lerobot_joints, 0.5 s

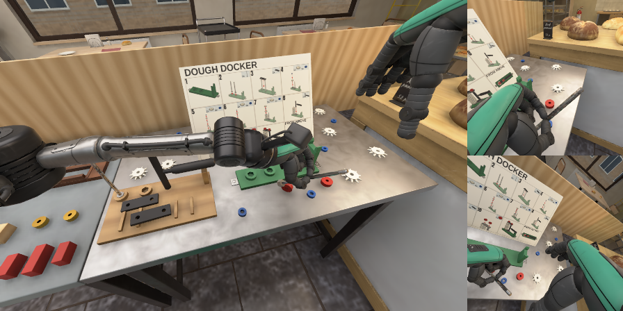R joints 130 60 -75 125 86 -97 64, 462 -165 288, 0 0 -100, 100 0 0, 96, tips 15 -12 123, 21 106 124, 4 106 125, -13 107 122, -28 104 102. L joints 98 37 -88 119 58 -41 78, 466 -112 103, -19 -57 -80, -90 43 -9, 0, tips 18 -36 106, 19 -54 108, 7 -45 62, -10 -43 56, -22 -42 51. Torso joints 133. Base. Head 8 28. Camera 212 13 410, 71 12 -69, 13 -99 -4
{"right_j1.pos": 129.6, "right_j2.pos": 59.9, "right_j3.pos": -74.7, "right_j4.pos": 124.8, "right_j5.pos": 86.4, "right_j6.pos": -96.7, "right_j7.pos": 63.9, "right_grip.pos": 100, "right_thumb_x.pos": 14.9, "right_thumb_y.pos": -12.0, "right_thumb_z.pos": 123.1, "right_index_x.pos": 21.1, "right_index_y.pos": 105.6, "right_index_z.pos": 124.2, "right_middle_x.pos": 3.9, "right_middle_y.pos": 106.3, "right_middle_z.pos": 125.3, "right_ring_x.pos": -12.6, "right_ring_y.pos": 106.7, "right_ring_z.pos": 121.6, "right_little_x.pos": -28.1, "right_little_y.pos": 104.3, "right_little_z.pos": 102.2, "left_j1.pos": 97.6, "left_j2.pos": 37.1, "left_j3.pos": -87.7, "left_j4.pos": 118.6, "left_j5.pos": 58.2, "left_j6.pos": -41.0, "left_j7.pos": 77.8, "left_grip.pos": 0, "left_thumb_x.pos": 17.9, "left_thumb_y.pos": -36.0, "left_thumb_z.pos": 105.9, "left_index_x.pos": 18.9, "left_index_y.pos": -53.6, "left_index_z.pos": 107.9, "left_middle_x.pos": 6.7, "left_middle_y.pos": -45.4, "left_middle_z.pos": 62.5, "left_ring_x.pos": -9.9, "left_ring_y.pos": -42.7, "left_ring_z.pos": 55.9, "left_little_x.pos": -22.1, "left_little_y.pos": -42.4, "left_little_z.pos": 50.8, "t1.pos": 133.1, "forward.pos": 0.0, "left.pos": 0.0, "turn_left.pos": 0.0, "pan.pos": 8.0, "tilt.pos": 27.7}

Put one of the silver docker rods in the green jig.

{"right_j1.pos": 129.6, "right_j2.pos": 59.9, "right_j3.pos": -74.8, "right_j4.pos": 124.8, "right_j5.pos": 86.4, "right_j6.pos": -96.7, "right_j7.pos": 63.9, "right_grip.pos": 100, "right_thumb_x.pos": 14.9, "right_thumb_y.pos": -12.0, "right_thumb_z.pos": 123.1, "right_index_x.pos": 21.1, "right_index_y.pos": 105.6, "right_index_z.pos": 124.3, "right_middle_x.pos": 3.9, "right_middle_y.pos": 106.3, "right_middle_z.pos": 125.3, "right_ring_x.pos": -12.6, "right_ring_y.pos": 106.7, "right_ring_z.pos": 121.6, "right_little_x.pos": -28.2, "right_little_y.pos": 104.3, "right_little_z.pos": 102.2, "left_j1.pos": 88.0, "left_j2.pos": 42.2, "left_j3.pos": -84.1, "left_j4.pos": 118.2, "left_j5.pos": 58.4, "left_j6.pos": -23.8, "left_j7.pos": 84.0, "left_grip.pos": 0, "left_thumb_x.pos": 18.6, "left_thumb_y.pos": -41.5, "left_thumb_z.pos": 103.6, "left_index_x.pos": 19.9, "left_index_y.pos": -46.6, "left_index_z.pos": 104.0, "left_middle_x.pos": 6.8, "left_middle_y.pos": -44.5, "left_middle_z.pos": 63.1, "left_ring_x.pos": -10.0, "left_ring_y.pos": -42.8, "left_ring_z.pos": 55.8, "left_little_x.pos": -21.5, "left_little_y.pos": -41.5, "left_little_z.pos": 51.5, "t1.pos": 133.2, "forward.pos": 0.0, "left.pos": 0.0, "turn_left.pos": 0.0, "pan.pos": 8.0, "tilt.pos": 27.7}
